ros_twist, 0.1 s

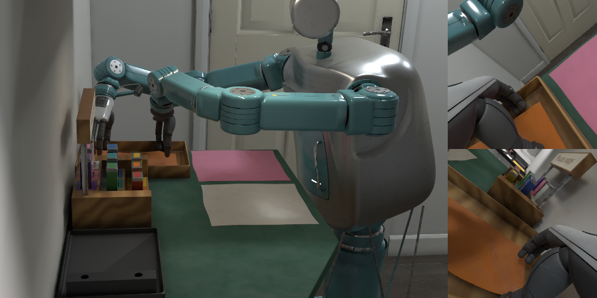R 689 -180 834, 5 11 -99, 41 90 12, 62, tips 15 7 124, 21 84 126, 4 84 125. L 525 -143 834, 1 11 -99, 6 99 11, 60, tips 15 -9 125, 21 -84 126, 4 -85 126. Base. Camera 878 1520 1416, -28 -90 -32, -96 28 4

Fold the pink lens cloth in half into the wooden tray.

right_twist: {linear: {x: 0.001, y: -0.001, z: 0.044}, angular: {x: 0.00, y: 0.00, z: 0.00}}
right_gripper: {position: 0.061}
right_thumb: {thumb_x: 0.000, thumb_y: 0.000, thumb_z: 0.000}
right_index: {index_x: 0.000, index_y: 0.000, index_z: 0.000}
right_middle: {middle_x: 0.000, middle_y: 0.000, middle_z: 0.000}
left_twist: {linear: {x: 0.000, y: 0.000, z: 0.045}, angular: {x: 0.00, y: 0.00, z: 0.00}}
left_gripper: {position: 0.060}
left_thumb: {thumb_x: 0.000, thumb_y: 0.000, thumb_z: 0.000}
left_index: {index_x: 0.000, index_y: 0.000, index_z: 0.000}
left_middle: {middle_x: 0.000, middle_y: 0.000, middle_z: 0.000}
cmd_vel: {linear: {x: 0.000, y: 0.000}, angular: {z: 0.00}}
